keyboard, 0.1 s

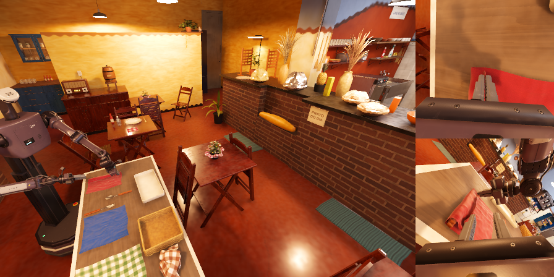R -1025 977 1125, 90 19 40, 37 -82 -44, 35. L -808 1040 1236, 6 90 44, 42 37 -83, 2. Base. Camera 1065, -1 49 87, 100 1 0

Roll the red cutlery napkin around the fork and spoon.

R> a1 w2 k2 q2 l3
